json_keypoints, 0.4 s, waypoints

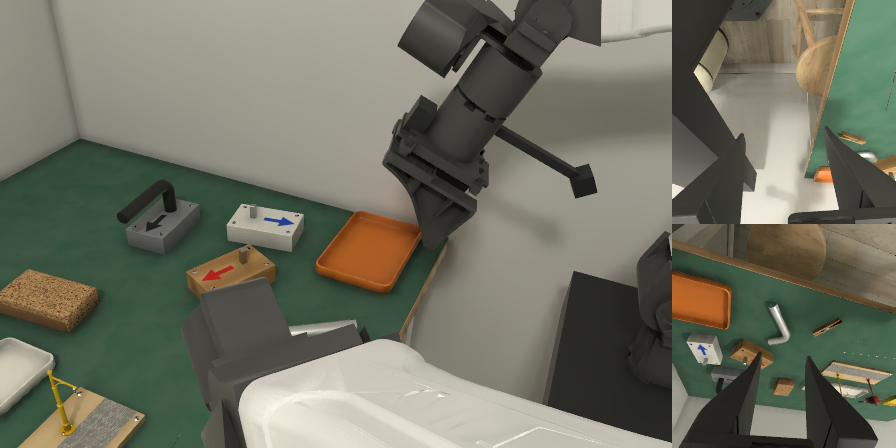R 316 -277 191, 43 10 -90, -21 98 1, 42. L 285 49 111, -5 -51 -86, 99 5 -9, 75. Camera 207 265 557, 32 -77 -56, -91 -40 4
{"right": {"points": [264.2, -288.1, 298.7, 322.5, -306.9, 190.9, 309.8, -246.2, 191.3]}, "left": {"points": [291.0, 110.3, 213.8, 331.8, 51.8, 106.2, 237.3, 46.9, 114.9]}}

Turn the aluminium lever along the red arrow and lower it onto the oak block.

{"right": {"points": [381.2, -276.6, 198.9, 438.3, -288.5, 89.6, 409.2, -233.9, 86.0]}, "left": {"points": [291.0, 110.4, 213.8, 331.9, 51.9, 106.2, 237.4, 47.0, 114.9]}}
